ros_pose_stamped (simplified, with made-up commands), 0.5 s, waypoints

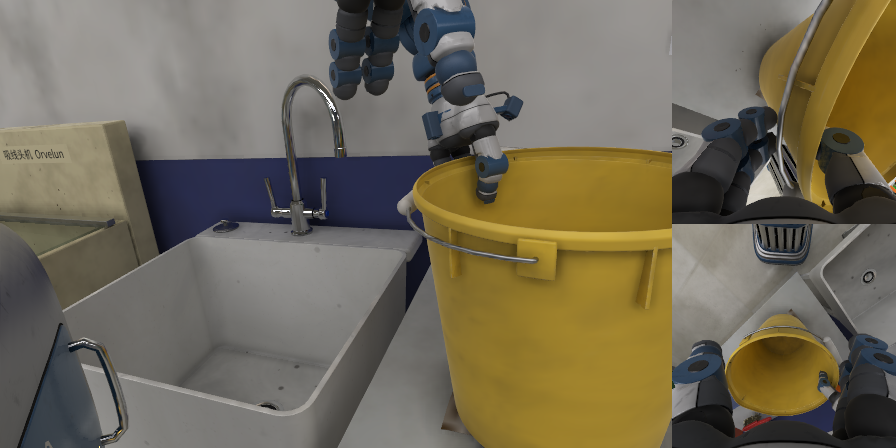R 447 35 1228, 0 0 -100, 0 100 0, 115, tips 0 -72 116, 15 70 117, -15 70 117. L 621 174 1076, -2 -41 -91, -4 -91 41, 10, tips 0 17 116, 15 -15 117, -15 -16 117. Camera 275 -274 1243, 32 89 -34, 92 -37 -11
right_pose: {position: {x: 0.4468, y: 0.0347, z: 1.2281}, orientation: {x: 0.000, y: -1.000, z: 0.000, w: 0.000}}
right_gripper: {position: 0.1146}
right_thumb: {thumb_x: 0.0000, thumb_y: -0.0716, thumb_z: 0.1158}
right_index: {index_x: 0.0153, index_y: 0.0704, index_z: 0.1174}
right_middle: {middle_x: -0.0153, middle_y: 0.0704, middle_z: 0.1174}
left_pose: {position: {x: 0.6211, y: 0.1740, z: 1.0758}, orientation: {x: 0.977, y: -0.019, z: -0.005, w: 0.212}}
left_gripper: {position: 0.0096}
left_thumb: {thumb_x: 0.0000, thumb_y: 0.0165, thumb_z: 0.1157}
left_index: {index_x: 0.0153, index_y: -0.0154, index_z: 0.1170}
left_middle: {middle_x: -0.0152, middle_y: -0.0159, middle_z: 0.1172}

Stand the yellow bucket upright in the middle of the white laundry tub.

right_pose: {position: {x: 0.4464, y: 0.0348, z: 1.2282}, orientation: {x: 0.000, y: -1.000, z: 0.000, w: 0.000}}
left_pose: {position: {x: 0.6208, y: 0.1748, z: 1.1272}, orientation: {x: 0.976, y: -0.018, z: -0.004, w: 0.216}}
left_gripper: {position: 0.0000}
left_thumb: {thumb_x: 0.0000, thumb_y: 0.0008, thumb_z: 0.1046}
left_index: {index_x: 0.0149, index_y: -0.0035, index_z: 0.1103}
left_middle: {middle_x: -0.0152, middle_y: -0.0035, middle_z: 0.1106}
